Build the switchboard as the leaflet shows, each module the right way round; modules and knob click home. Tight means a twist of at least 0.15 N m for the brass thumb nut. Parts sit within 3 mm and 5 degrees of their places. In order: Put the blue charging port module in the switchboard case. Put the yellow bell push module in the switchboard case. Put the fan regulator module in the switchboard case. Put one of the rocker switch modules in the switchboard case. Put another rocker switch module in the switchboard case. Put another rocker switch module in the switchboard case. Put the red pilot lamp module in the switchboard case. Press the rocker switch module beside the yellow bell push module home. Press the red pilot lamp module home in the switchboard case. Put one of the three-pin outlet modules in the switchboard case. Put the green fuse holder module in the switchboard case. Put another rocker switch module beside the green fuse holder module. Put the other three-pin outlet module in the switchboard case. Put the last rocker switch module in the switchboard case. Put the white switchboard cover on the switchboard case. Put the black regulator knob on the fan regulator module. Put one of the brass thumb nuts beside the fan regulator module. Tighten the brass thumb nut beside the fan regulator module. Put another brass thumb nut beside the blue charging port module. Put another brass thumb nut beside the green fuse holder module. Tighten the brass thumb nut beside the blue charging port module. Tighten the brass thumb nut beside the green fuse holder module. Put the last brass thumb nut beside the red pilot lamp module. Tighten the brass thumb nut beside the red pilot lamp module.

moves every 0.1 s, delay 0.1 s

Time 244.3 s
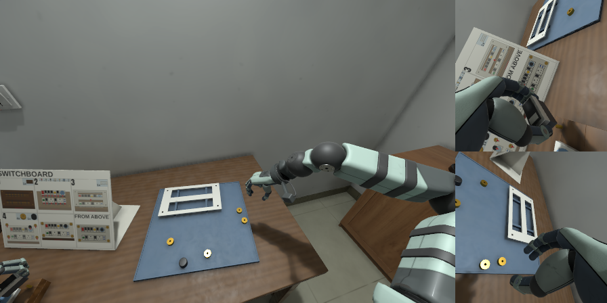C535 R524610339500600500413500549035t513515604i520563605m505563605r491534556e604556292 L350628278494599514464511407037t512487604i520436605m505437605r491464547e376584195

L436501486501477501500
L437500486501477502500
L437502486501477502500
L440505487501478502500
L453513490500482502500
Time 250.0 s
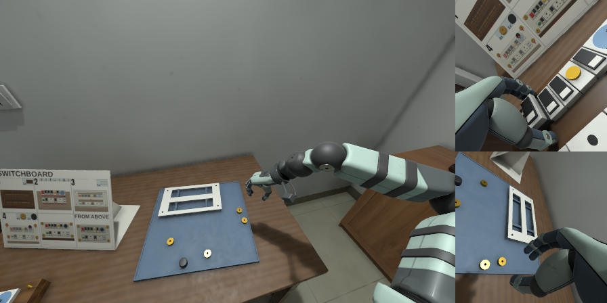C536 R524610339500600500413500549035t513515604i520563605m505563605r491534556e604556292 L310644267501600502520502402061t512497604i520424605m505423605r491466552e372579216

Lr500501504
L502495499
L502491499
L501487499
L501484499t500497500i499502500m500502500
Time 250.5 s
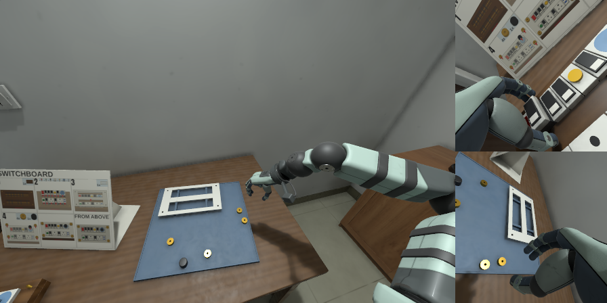C535 R524610339500600500413500549035t513515604i520563605m505563605r491534556e604556292 L310641267501600502520502402062t512498604i520423605m505423605r491467555e373578216

L502483498499500500500t500498500i499500500m500501500
L503485496497500500500t500493500i499503500m500503500r500500499
L504490489494500500500t500498500i500501500m500501500r500499500
L505494482492500500500t500498500e499496506
L505496482493500500500t500493500i500504500m500504500r500500499e500498505
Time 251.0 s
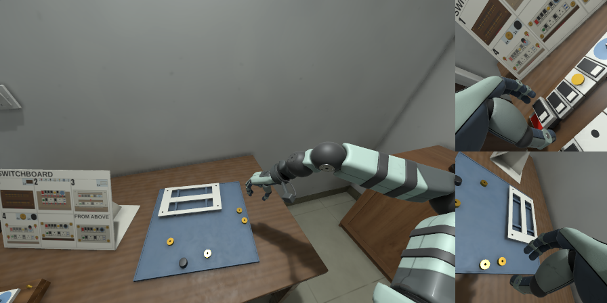C536 R524610339500600500413500549035t513515604i520563605m505563605r491534556e604556292 L311635262501600495520495402055t512494604i520425605m505425605r491466555e373575218

L504498487495501499500t500501500i500502500m500502500r500500501e500496504
L503498493t500501500e500497503
L502498497499500500500r500500501
hold
hold
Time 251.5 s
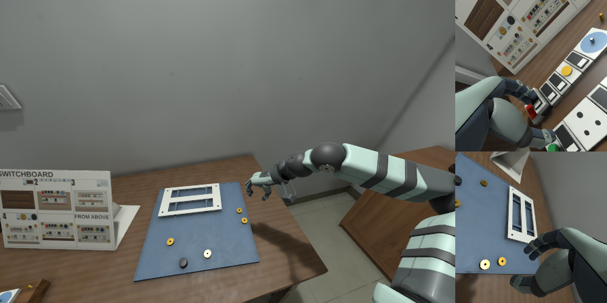C536 R524611339500600500413500549035t513515604i520563605m505563605r491534556e604556292 L311635259502599490520490402053t512494604i520428605m505427605r491466556e373574219

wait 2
L501502500
L501506500
L501510499
L501512497
L501516496499500499500
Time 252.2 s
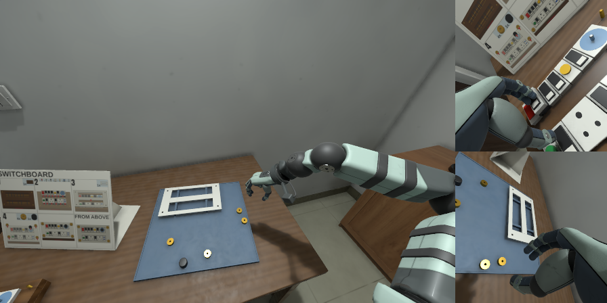C535 R524611339500600500413500549035t513515604i520563605m505563605r491534556e603556292 L311638259501600491519491402053t512494604i520428605m505428605r491466556e372576218

L500519496
L500517496
L500518495i501496501m501496502
Lm501495502
Li502494501m501494502
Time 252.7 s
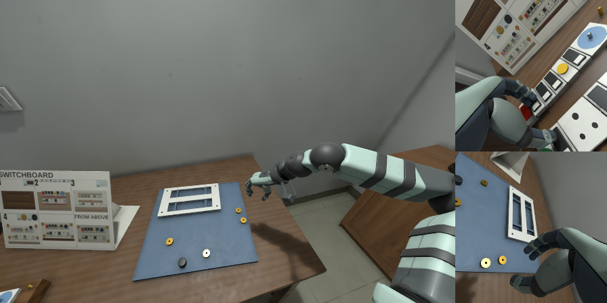C535 R523611339499600500413500549035t513515604i520563605m505563605r491534556e601556293 L310640260501600494519494402050t512494604i519431605m505431604r491466556e370577217

Li502493501m501493502
Lm501492502
Li502492501m502491503
L499517494i502491500
L498517493m502491502
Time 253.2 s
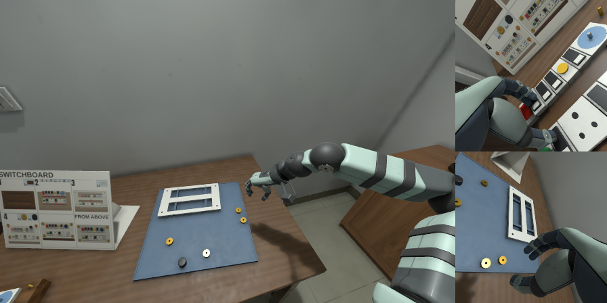C535 R523611339499600500413500549035t513515604i520563605m505563605r491534556e601556293 L310639260501600495519495402051t512494604i520430605m505430604r491466556e370577217

Li502491500m501491502
Lm501491502
Lm500491503
Li501492500
hold
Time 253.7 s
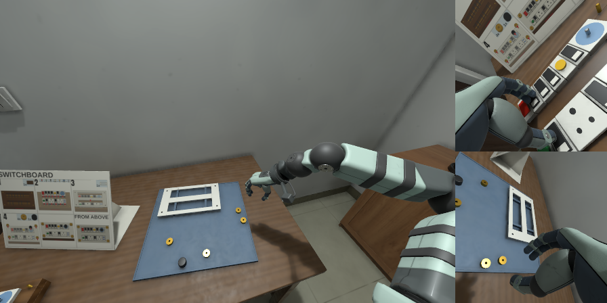C535 R523611339500600500413500549035t513515604i520563605m505563605r491534556e602556293 L310641259501600494519494402055t512494604i521425606m506426605r491466556e371577217

Li500496500
Lm500494502
L500512498i500497500
L499513498m500494502
L499513497i500498499m500494502
L500513496
